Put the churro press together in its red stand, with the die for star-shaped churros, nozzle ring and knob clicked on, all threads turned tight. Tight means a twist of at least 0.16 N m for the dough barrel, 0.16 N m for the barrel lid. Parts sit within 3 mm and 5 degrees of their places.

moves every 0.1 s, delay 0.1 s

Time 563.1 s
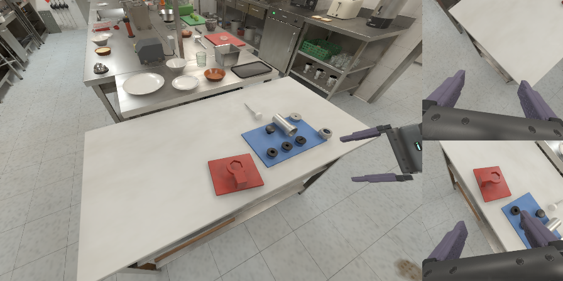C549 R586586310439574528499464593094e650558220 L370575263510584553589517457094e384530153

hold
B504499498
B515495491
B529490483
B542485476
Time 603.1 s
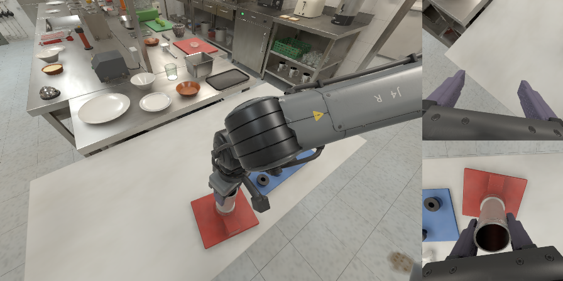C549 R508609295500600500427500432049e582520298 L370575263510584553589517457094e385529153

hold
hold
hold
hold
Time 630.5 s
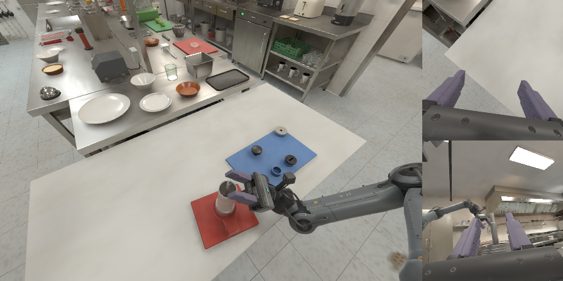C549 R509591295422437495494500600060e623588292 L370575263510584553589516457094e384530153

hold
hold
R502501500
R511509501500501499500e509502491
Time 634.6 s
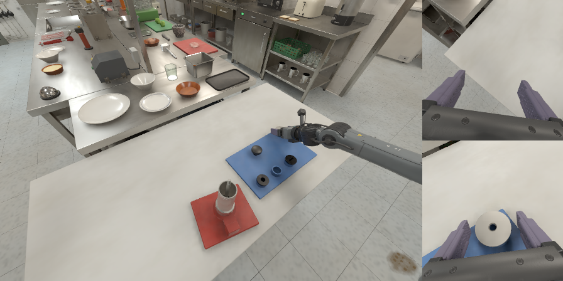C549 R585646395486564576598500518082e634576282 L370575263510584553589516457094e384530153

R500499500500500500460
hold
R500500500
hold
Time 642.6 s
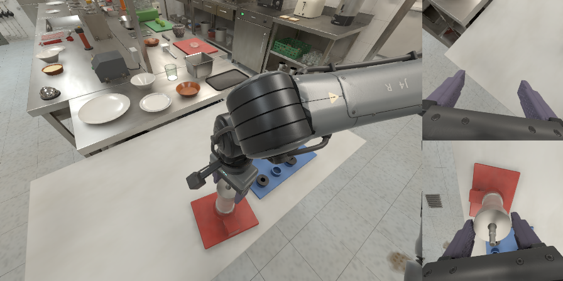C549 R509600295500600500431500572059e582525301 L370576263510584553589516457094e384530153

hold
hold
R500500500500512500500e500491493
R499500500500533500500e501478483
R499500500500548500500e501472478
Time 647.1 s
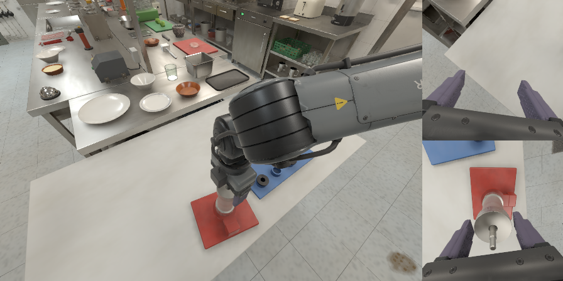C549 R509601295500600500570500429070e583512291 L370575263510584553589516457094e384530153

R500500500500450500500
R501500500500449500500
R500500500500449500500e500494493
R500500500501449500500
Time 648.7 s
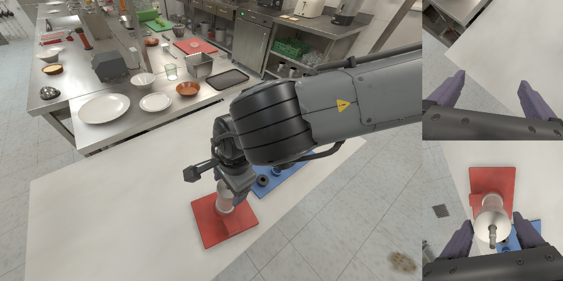C549 R509600295500600500431500572070e582509288 L370575263510584553589516457094e384530153

R500500500500471500500
R500500500500490500500
hold
hold
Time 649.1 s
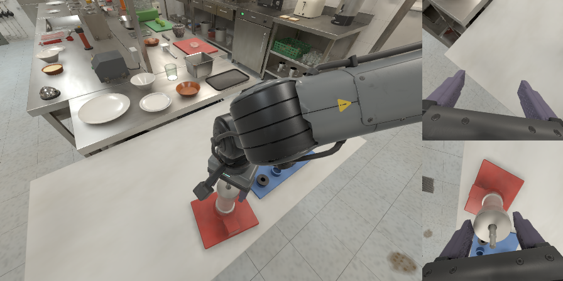C549 R508600295500600500414500552070e582509288 L370575263510584553589516457094e384530153

R500500500500501500478
hold
hold
hold
hold
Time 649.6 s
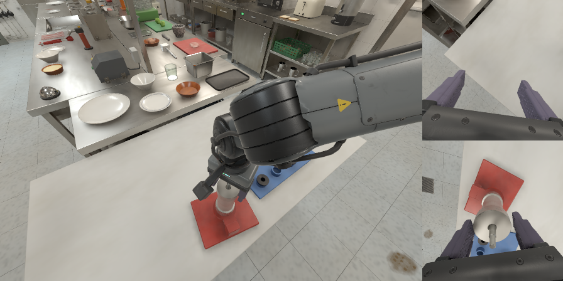C549 R508600295500600500415500552059e582509288 L370575263510584553589516457094e384530153

hold
R500500500500503500500
R500500500500521500500
R500500500500541500500
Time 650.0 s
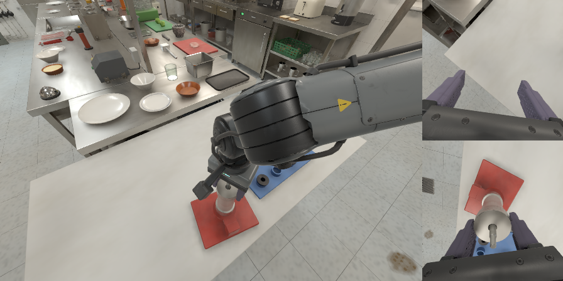C549 R508600295500600500416500554059e582509288 L370575263510584553589516457094e384530153

R500500500500549500500e501504504
R500500500500550500500
R500500500500550500500
R500500500500550500500e501504504
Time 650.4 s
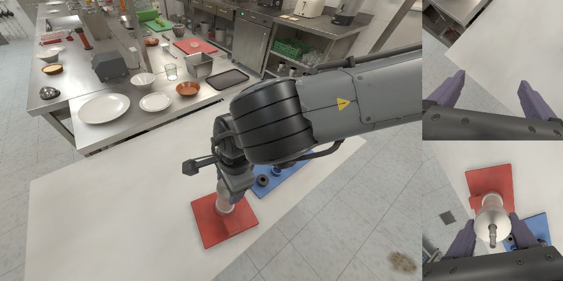C549 R509600295500600500479500598059e582512291 L370575263510584553589516457094e384530153

R500500501500550500500
R500500500500550500500
R500500500500551500500e501505504
R500500501500551500500
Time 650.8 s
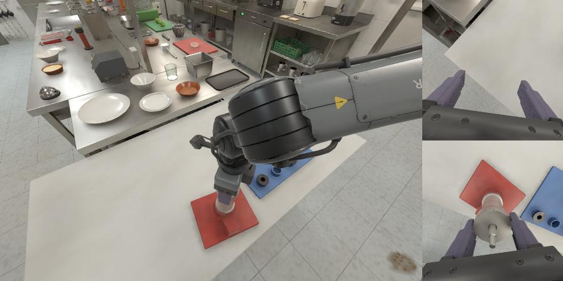C549 R509600295500600500553500585059e583514292 L370575263510584553589516457094e384530153

R500500501500550500500
R500500501501550500500e500503504
R500500501501550500500
R500500500500550500500e500496496
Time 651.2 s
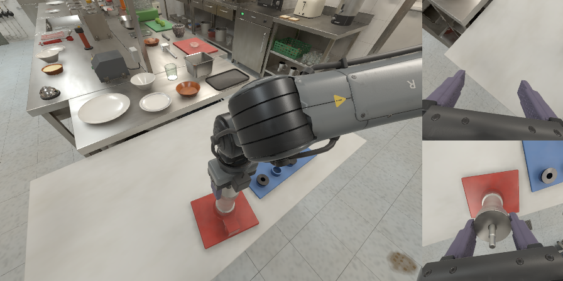C549 R509600295500600500594500533059e583516294 L370575263510584553589516457094e384530153

R500500500500550500500e500494494
R500500500500550500500
R500500501500551500500e500504504
R500500501500551500500
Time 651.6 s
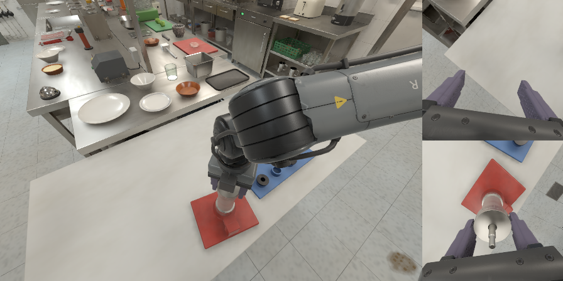C549 R509600295500600500591500459059e583515294 L370575263510584553589516457094e384530153

R500500501500550500500e500496497
R500500501501550500500e500494494
R500500500501550500500
R500500500501550500500e500504503
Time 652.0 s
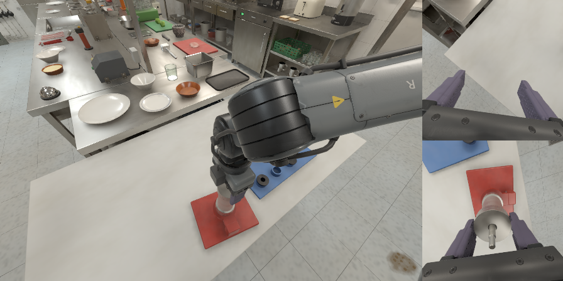C549 R509600295500600499527499404059e583515294 L370575263510584553589516457094e384530153

R500500501501551500500
R500500501501551500500e500496497
R500500501501551500500e500493494
R501500501501547500500
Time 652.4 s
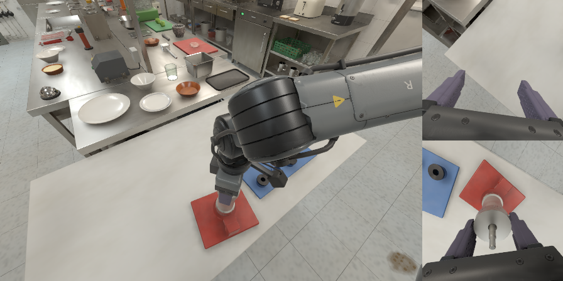C549 R508601295500600499460499408059e583516294 L370575263510584553589516457094e384530153

R501500501500528500500
R500500501500510499500
hold
R501500500501500500500
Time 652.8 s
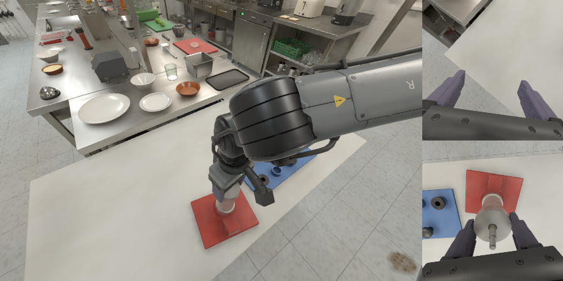C549 R508601295500600499424499435059e583516294 L370575263510584553589516457094e384530153

hold
hold
R500500501500500499511
hold
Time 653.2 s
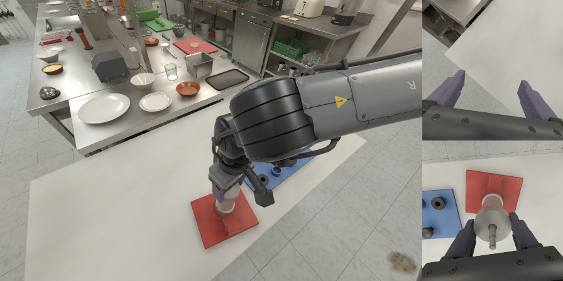C549 R509601295499600500424499435059e583516294 L370575263510584553589516457094e384530153

hold
R501500500
hold
hold
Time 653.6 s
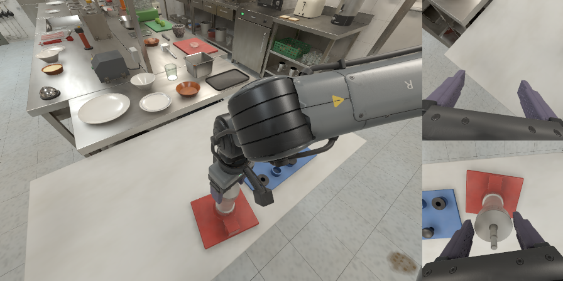C549 R509601295500600499424500435070e583516294 L370575263510584553589516457094e384530153

R500500500501496500500
R500500500500478500500e500495496
R500500500500459500500
R499500500500451500500
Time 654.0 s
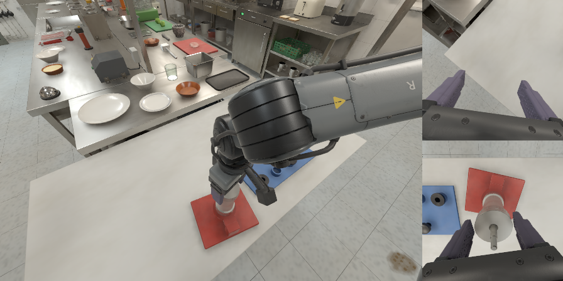C549 R509601295500600500441500419070e583514293 L370575263510584553589516457094e384530153

R500500500500450500500e500494495
R500500500500450500500
R500500500500449500500
R500500500500449500500e500494494
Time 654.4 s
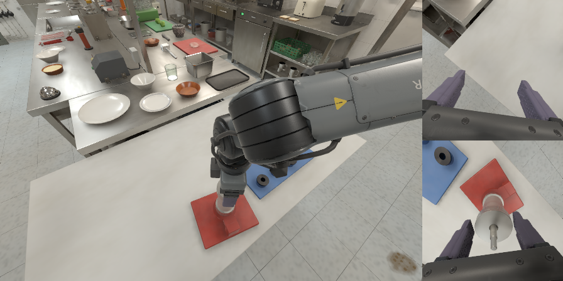C549 R509601295500600500514500401070e582513292 L370575263510584553589516457094e384530153

R500499500500449500500
R500500500500449500500
R500500500500450500500e500494494
R500500500500450500500
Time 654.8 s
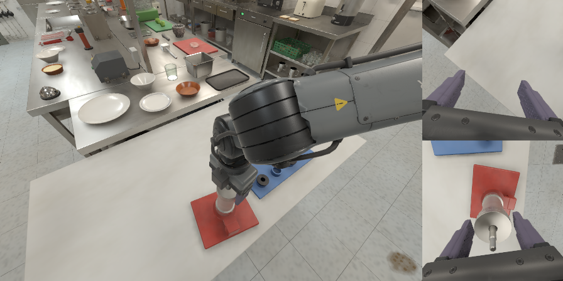C549 R509601295500600500580500440070e582510289 L370575263510584553589516457094e384530153

R500500500500449500500
R500500500500449501500e501501501
R500500500500450501500
R500500500500450500500
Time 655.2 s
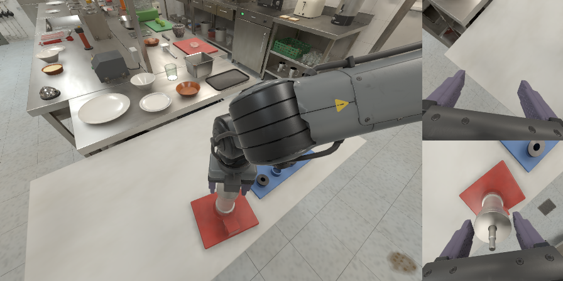C549 R509601295500600500599500513070e582509288 L370575263510584553589517457094e384530153

R500500500501449500500
R500500500500449500500e500501500
R500500500500449500500e501504503
R500499500500450500500
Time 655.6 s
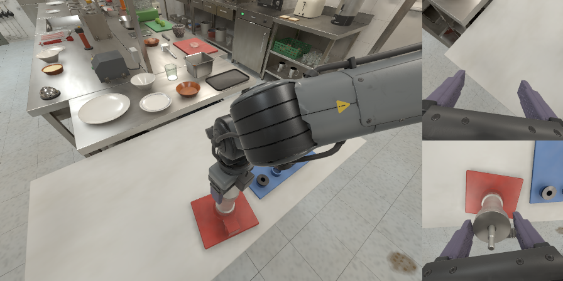C549 R509601295500600500561500579070e582509288 L370575263510584553589516457094e384530153

R500500500500450500500
R500500500500449500500
R500500500500449500500e501502503
R500500500500450500500
